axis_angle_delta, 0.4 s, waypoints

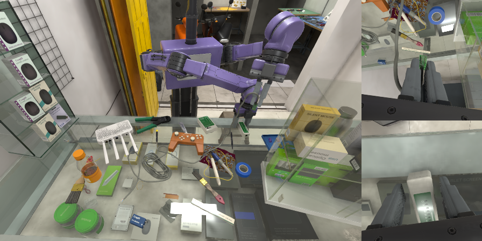R 461 172 1016, 0 0 -100, 11 99 0, 54. L 634 70 1295, 32 -29 -90, 66 75 0, 10. Base. Camera 1011 -256 1608, -73 15 -67, 20 98 -1

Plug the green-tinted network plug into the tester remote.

right position: 0.0 0.0 -0.1; gripper: 0.0
left position: 0.0 0.0 0.0; gripper: 0.0
base: 0.0 0.0 0.0
